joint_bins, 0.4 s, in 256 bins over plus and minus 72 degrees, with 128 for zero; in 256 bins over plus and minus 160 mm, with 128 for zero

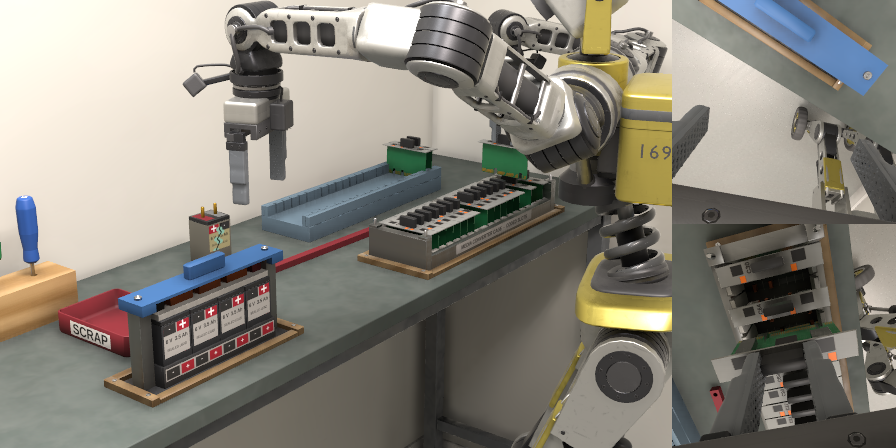R joints 120 101 -105 139 -84 106 -31, 243 -364 165, -2 -5 -100, -95 33 0, 31. L joints -26 124 30 94 120 -87 20, 419 381 265, 0 0 -100, 0 -100 0, 110. Torso joints 423. Base. Camera -183 1695 687, 33 -89 -32, -94 -35 -1

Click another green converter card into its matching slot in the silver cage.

123 130 124 130 120 121 126 49 128 128 128 128 128 128 128 255 128 128 128 128
